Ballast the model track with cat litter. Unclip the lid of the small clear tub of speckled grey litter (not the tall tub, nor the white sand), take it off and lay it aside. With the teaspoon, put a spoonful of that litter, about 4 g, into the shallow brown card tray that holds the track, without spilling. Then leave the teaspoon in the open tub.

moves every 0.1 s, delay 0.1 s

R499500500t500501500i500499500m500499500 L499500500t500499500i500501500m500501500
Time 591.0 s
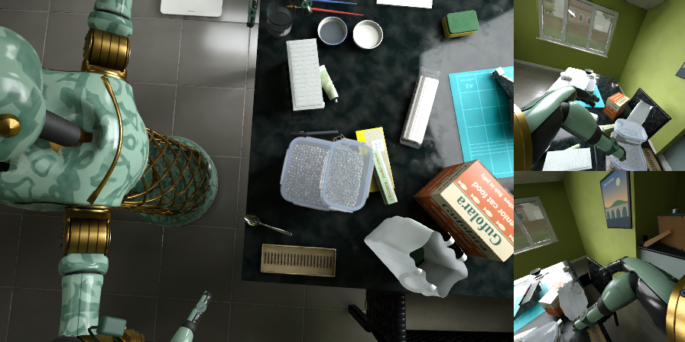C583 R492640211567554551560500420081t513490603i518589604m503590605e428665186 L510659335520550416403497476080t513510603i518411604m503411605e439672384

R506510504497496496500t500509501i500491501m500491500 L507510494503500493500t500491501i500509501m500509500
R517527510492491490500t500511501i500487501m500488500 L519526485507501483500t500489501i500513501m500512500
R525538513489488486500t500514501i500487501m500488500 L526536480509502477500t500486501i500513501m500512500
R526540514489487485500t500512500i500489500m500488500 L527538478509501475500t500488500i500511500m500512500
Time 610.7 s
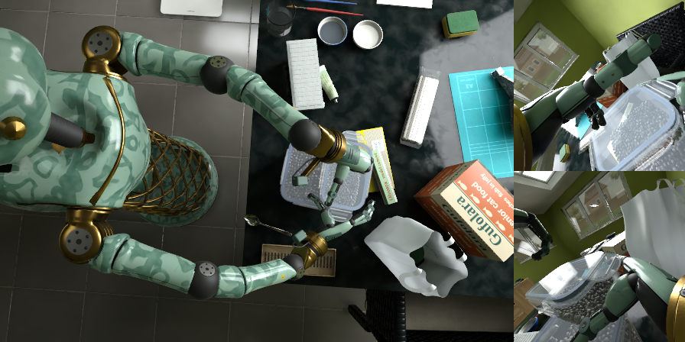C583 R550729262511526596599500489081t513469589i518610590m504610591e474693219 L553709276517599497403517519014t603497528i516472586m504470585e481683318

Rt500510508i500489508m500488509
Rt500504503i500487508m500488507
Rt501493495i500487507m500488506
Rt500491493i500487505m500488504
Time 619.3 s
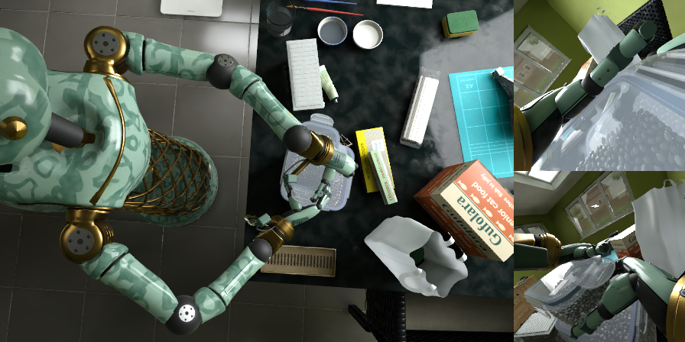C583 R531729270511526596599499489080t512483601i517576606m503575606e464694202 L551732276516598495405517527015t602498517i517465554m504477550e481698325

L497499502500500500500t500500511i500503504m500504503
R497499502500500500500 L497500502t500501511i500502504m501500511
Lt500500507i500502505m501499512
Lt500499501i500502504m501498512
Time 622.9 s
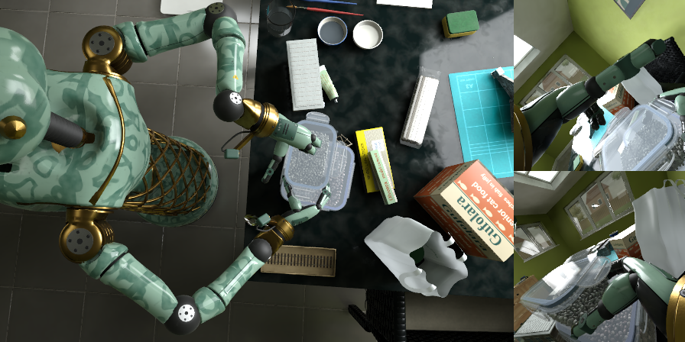C583 R531729270510526596599500489078t512484601i517575606m504574607e464694202 L527698284542590488414544525021t601503536i516469589m505469585e480688347

Lt437509556i501449511m499451518
Lt431500537i499467500
Li499483496m500477501
Lm500487498
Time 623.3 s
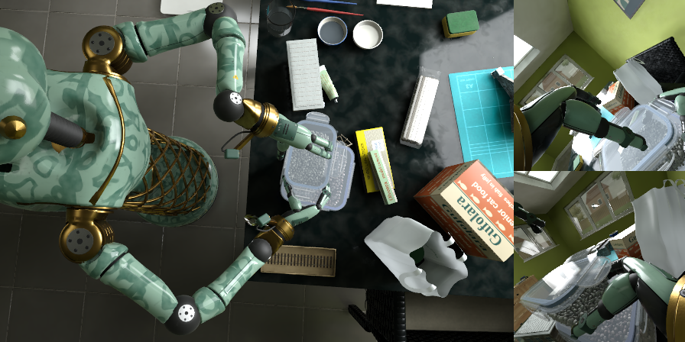C583 R531729270510526596599500489078t512484601i517575606m504574607e464694202 L527698284542590488414544525080t531515601i518416606m503421607e480688347

Lt490497501
R498499501 L498500498502502499500t493494501i500504500m500504499
R502499500 L493503489510510495500t495486501i500512500m500512500
R506499497 L489505480518518492500t497484501m500512500
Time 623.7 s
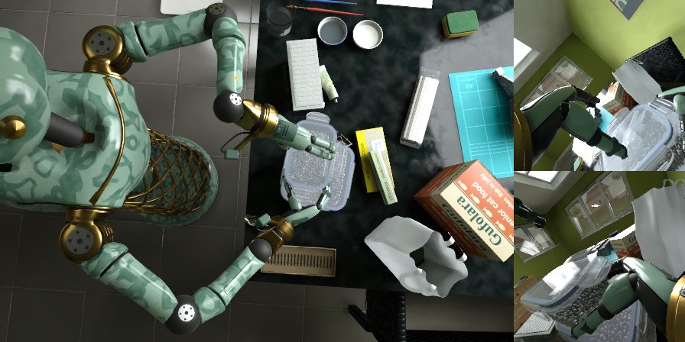C583 R532729270510526596599500489078t512484601i517575606m504574607e464693202 L527699283543590490415544529079t514508604i518416606m503416605e480688347

R509499495 L487506478521521491500t499486500i500507499m500512500
R511499493 L487507478522521491500t500494500i500502499m500505500
R512499493 L487508480522521490500t500495500i500505500m500505500e502495490
R513499493 L487508483522521490500i500505500m500503500e502498489
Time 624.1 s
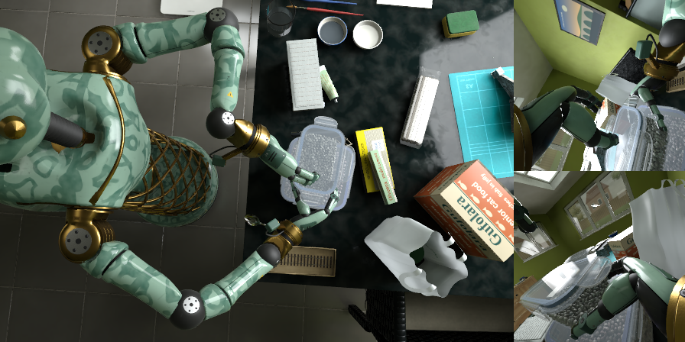C583 R537729267510526596599500490078t512484601i517575606m504574607e467691206 L522702273554584504436538567053t513493604i518426605m503428605e481685343

R513500493 L488509485522521490500t500496500i500502500m500501500e501495491
R512500493 L489510486522520490500t501489499i500505500m500503499e501495490
R512499492 L490510488522520489500t500496500i500503500m500502500e500493491
R512499492 L490511490522520489500t500503500i500501500m500501500e500493493
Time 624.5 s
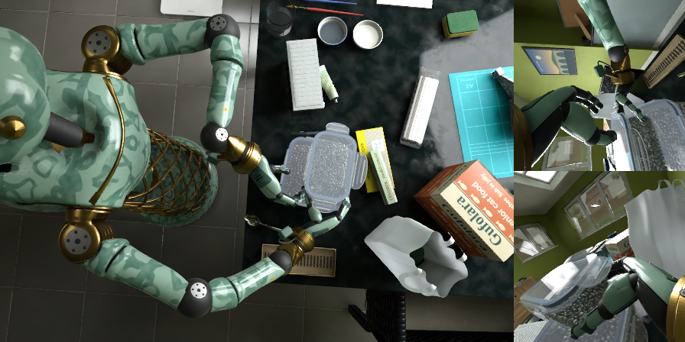C583 R543729264510526596599500490078t512484601i517575606m504574607e470691211 L518705266569571511467518593042t513486604i518431605m503431605e482682338

R512499493 L491512493522519489500
R511499494 L493512494522519489500t500504500m500499500
L494512496522519489500
L495512498523518488500
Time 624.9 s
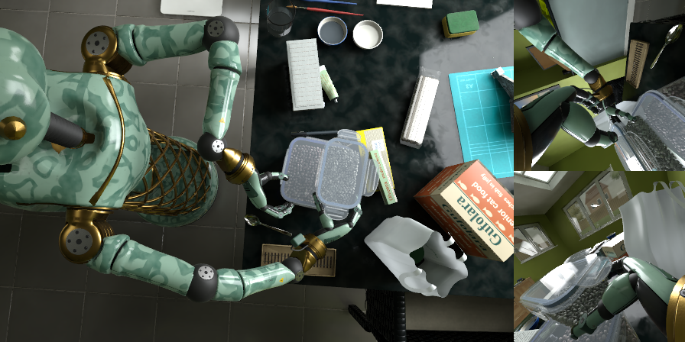C583 R549729260510526596599500490078t512484601i517575606m504574607e473694218 L516710262584554510496487599046t513490604i518431605m503431605e482678335

R497498501 L496512500523518488500e499494494
L498511502523518489500e499495497
Rt500517504i500475497m500488498 L500510504523518489500e498492497
L501510506523518488500e498491497
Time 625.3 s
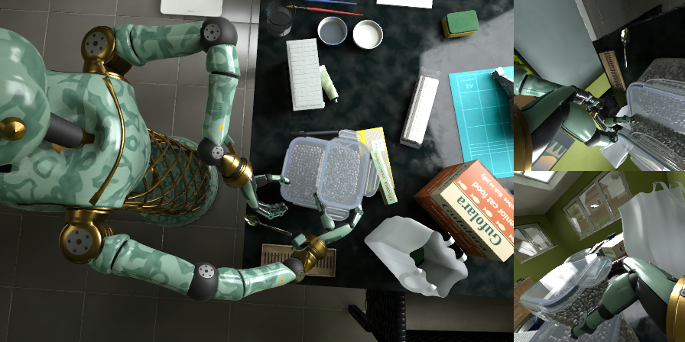C583 R550729260510526596599500489078t512484601i517575606m504574607e473694218 L516715261593536501517452586046t513490604i518431605m503431605e481675333

L502509508524518488500e498491498
L504508511524517489500e497491498
L506506513524516489500e496489499
L508505514524516489500e496489499
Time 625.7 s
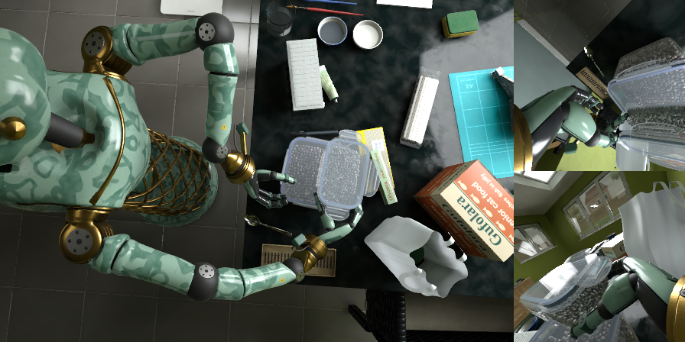C583 R550729260510526596599500489078t512484601i518575606m503574607e473694218 L518718264597521485526421556046t513490604i518431605m503431605e480670332

L509503516525516489500
L509501517523515490500
L504500511513509494500
L500500504504502498500
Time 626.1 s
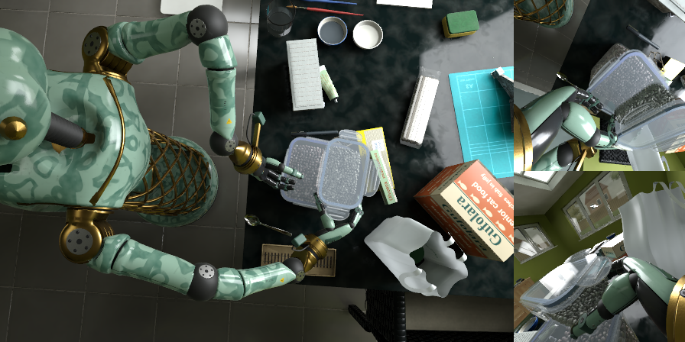C583 R550729260510526596599500489078t512484601i518575606m503574607e473694218 L522719270594514469521404520046t513490604i518431605m503431605e477664332

hold
hold
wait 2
R496499501 L499500501
L500500500
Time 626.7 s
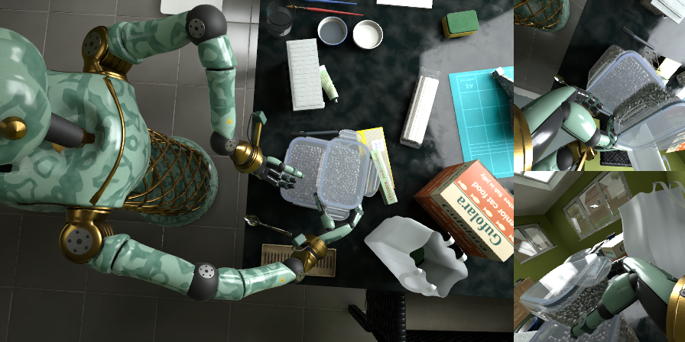C583 R550729260510526596599500489078t512484601i518575606m503574607e473694218 L522719270594514469521404519046t513490604i518431605m503431605e477663332

hold
hold
R496498501 L499499503502501499500
L505498511511507495500
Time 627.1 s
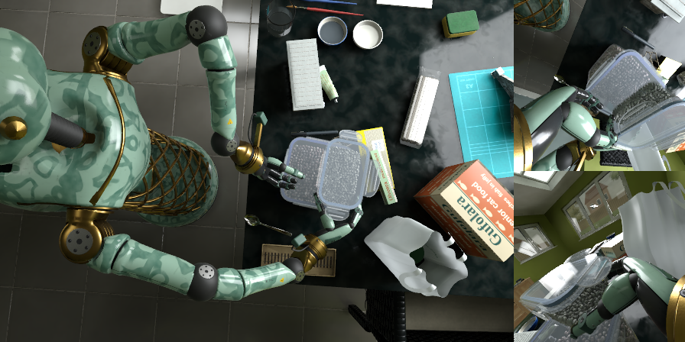C583 R550729260510526596599500489078t513484601i518575606m503574607e473694218 L523719270594514469521404519046t513490604i518431605m503431605e477663332

L509497517518512492500
L506497513513508494500
L501499505505503498500
hold
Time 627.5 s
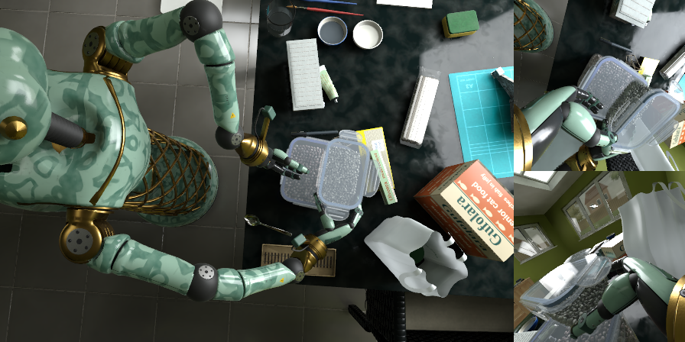C583 R550729260511526596599500489078t513484601i518575606m503574607e473694218 L526718275591513460514401498046t513490604i518431605m503431605e475659333

hold
L507503499
L515505498e507512495
L516505498
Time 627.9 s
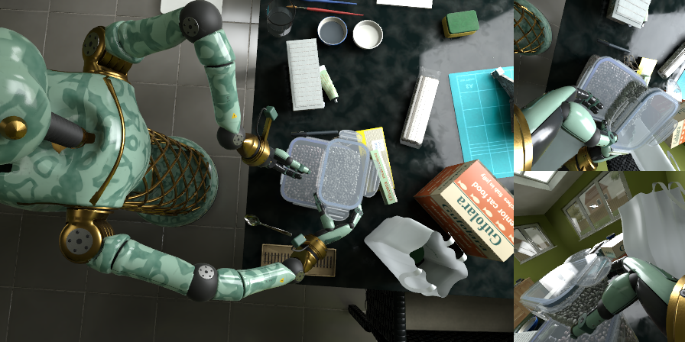C583 R550729260511526596599500489078t513484601i518575606m503574607e473694218 L527719274591514460514401497046t513490604i518431605m503431605e475660332

L514503498
L512501499
L509500499
L504499500
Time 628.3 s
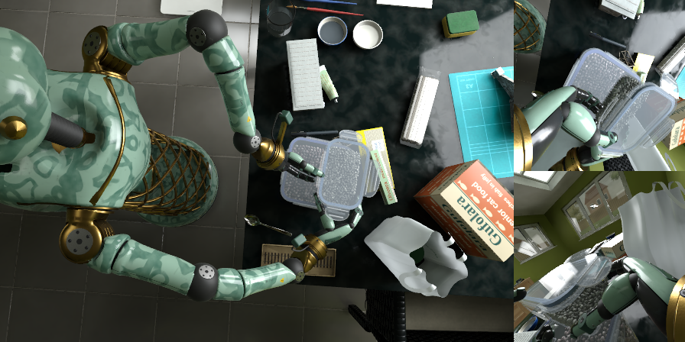C583 R550729260510526596599500489078t513484601i518575606m503574607e473694218 L535720273591514460514401497046t513490604i518431605m503431605e477663330

hold
hold
hold
Lt500491500i500508500m500508500
Lt500487500i500512500m500512500
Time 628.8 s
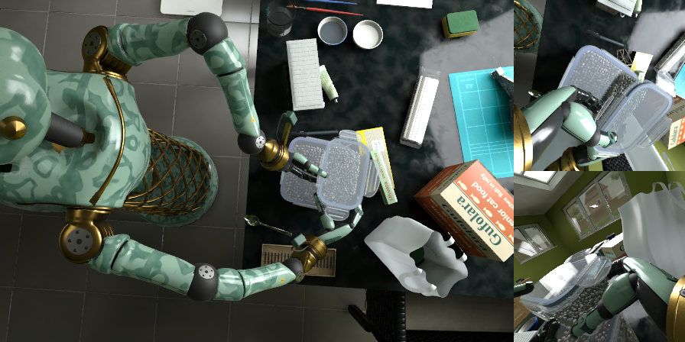C583 R550729260511526596599500489078t513484601i518575606m503574607e473694218 L536720272591514460514401497046t513490604i518432605m503431605e477663329

Lt500488500i500512500m500512500
Lt500497500i500503500m500501500
L499500501500500499500t501488497i500508498m500502499
Rt497517503m501488498 Lt502476492i500516495m500506497
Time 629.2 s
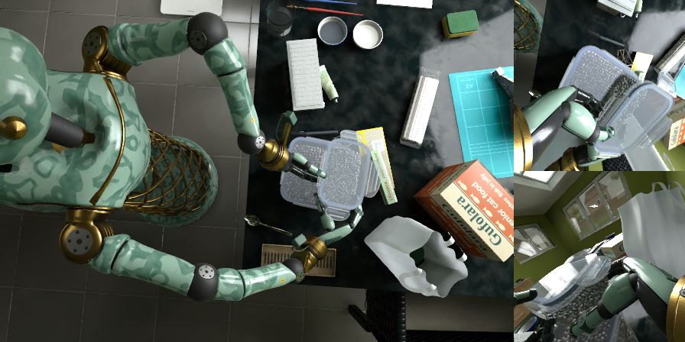C583 R550729260511526596599500489078t513484601i517575606m503574607e473694218 L536720272591514460514401497029t513481605i517439606m503440605e477663329

Lt503470488i499522493m500510497
Lm500509497
L498500502500500502500t503470487i499523492m501512496
L498500502501500506500
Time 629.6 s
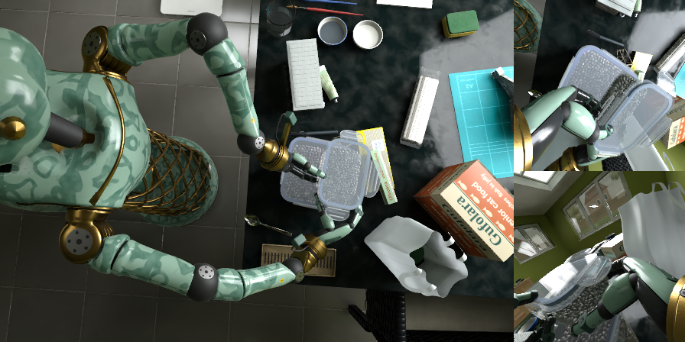C583 R550729260511526596599500489077t512485601i518575606m503575607e473694218 L536720272591514460514401497024t513478604i516441605m503441605e477663329

L498500503502500509500t503470487i501517494
L499502502502500510500t503477491i501506499m500502500
L499502502502500510500t503481494i501503500m500499502
L498502502503500510500t502486496i500501501m500498502
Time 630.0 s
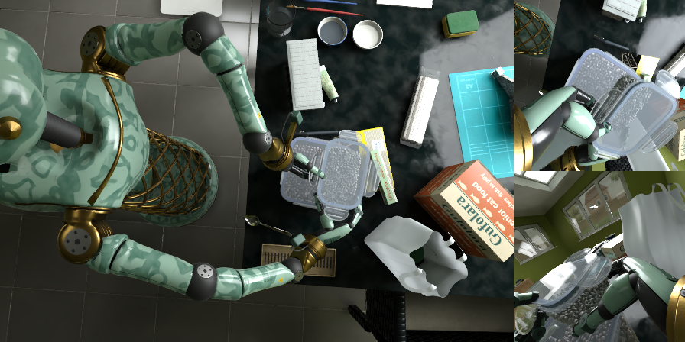C583 R549729260511526596599499489078t511485601i518576606m504575606e473694218 L536719273588527461528404495009t512473603i517451603m504451602e477662328

L498503502502500509500t502490497i500499500m500497501
Rt500516503i499473496m500486498 Lt501494499i500498501m500497501
Lt501496499i500496501m499497501
Lt501497500i500497501m499497501
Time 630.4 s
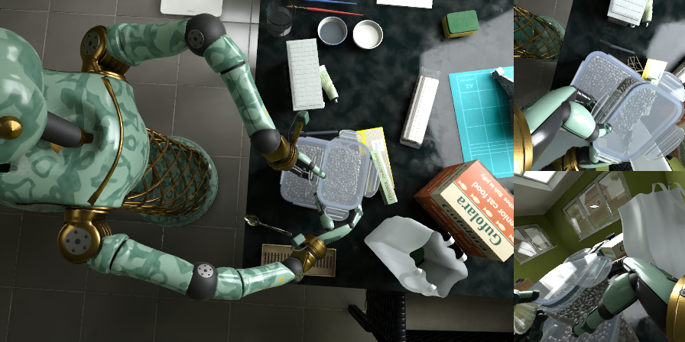C583 R549729260511526596599499489078t512485601i518576606m503575606e473694218 L536719273585534461535406493014t512475604i517450604m504448604e477664328

L498503501t501500500i500497501m500498501
L497502501500502499500t502501500i500496501m500497501
L497501502498506496500
L496500502497510493500
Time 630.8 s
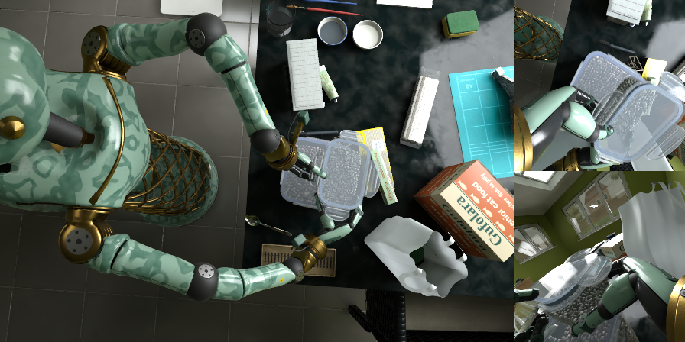C583 R550729260511526596599500489078t512485601i517576606m503575606e473694218 L535719273585533459533406493021t513479605i517445605m503445605e477663329

L495498503496513491500t501498500e501503517
L494497503494514490500e502506520
L494498503494515489500t500499500e502508519
L494498502495515489500t499500500e502510518
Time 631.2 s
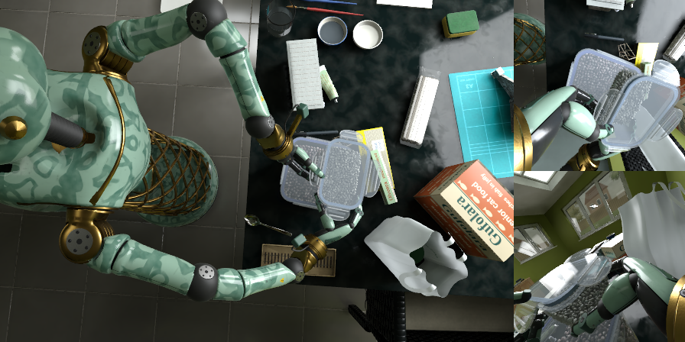C583 R550729260511526596599500489078t512485601i518575606m503575606e473694218 L534718273579518441518402495021t514478604i517444606m503444605e477663336

L494498501495515490500t499500500
L495499501496512492500
hold
L497501501499501499500
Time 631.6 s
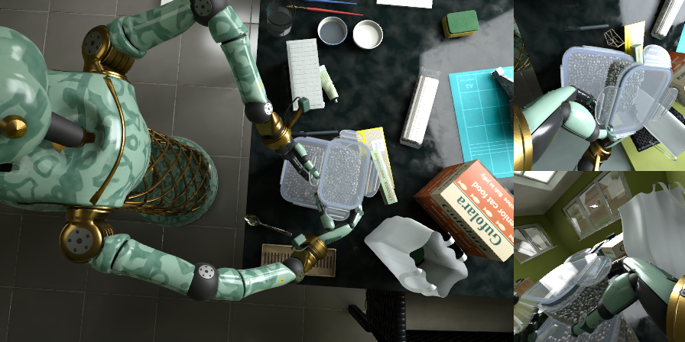C583 R550729260511526596599500489078t512485601i518575606m503575606e473694218 L533717272567504426504400498021t513478604i517444606m503443605e477667344

hold
hold
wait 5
Lt500495500i500506500m500505500
hold
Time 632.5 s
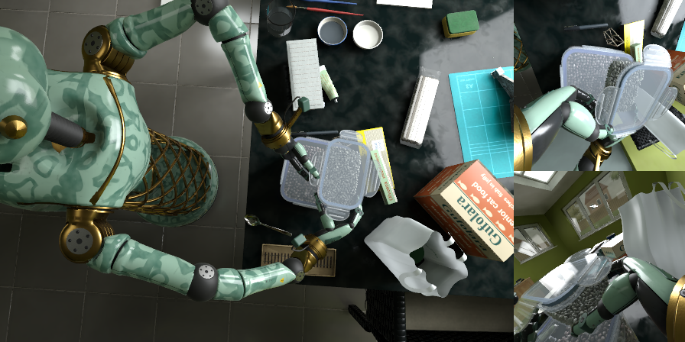C583 R550729260511526596599500489078t512485601i518575606m503575606e473694218 L533717272567503426504400499021t513477604i517444606m503444605e477668345

Lt500495500i500507500m500505500
Lt500496500i500500499m500505500
Lt500496500m500505500
Lt500496500m500505500
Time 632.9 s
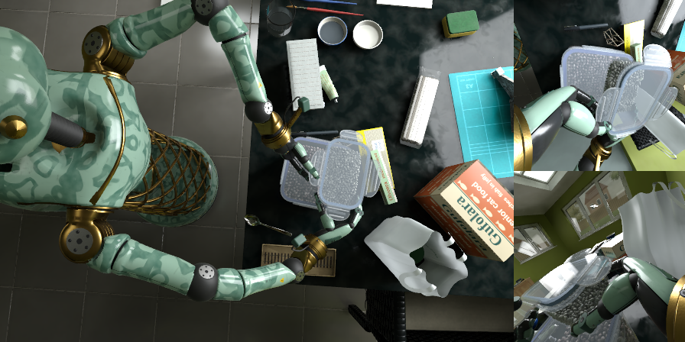C583 R550729260511526596599500489078t513485601i518575606m503575606e473694218 L533717272567503426504400499009t513472605i517449605m503450605e477668345

Lt500496500m500501500
Lt500495500
Lt500495500
Lt500495498i500502499m500503498
